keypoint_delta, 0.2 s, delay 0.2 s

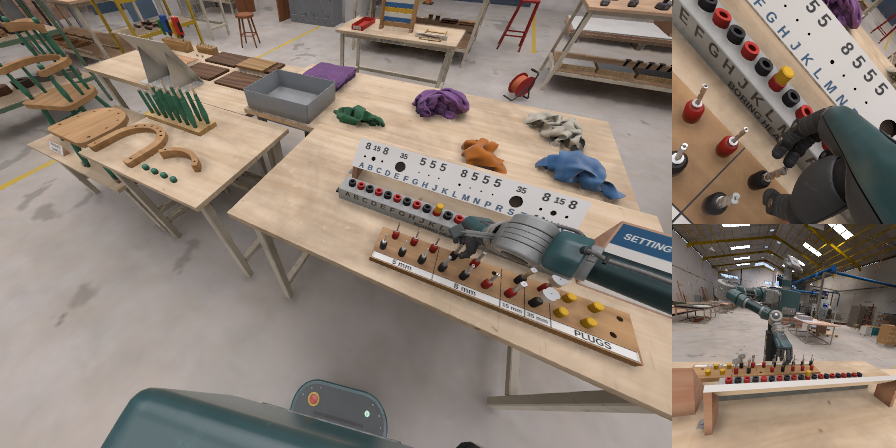R 330 533 333, 1 100 1, 18 -1 98, 30, tips 15 24 124, 24 69 125, 7 68 126, -10 40 66, -21 39 60. Base. Camera 612, 0 79 61, 100 0 0

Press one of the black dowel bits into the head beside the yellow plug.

R499538500503500514499500488t500506500i500492500m500491499r500500499l500500500 B500500500
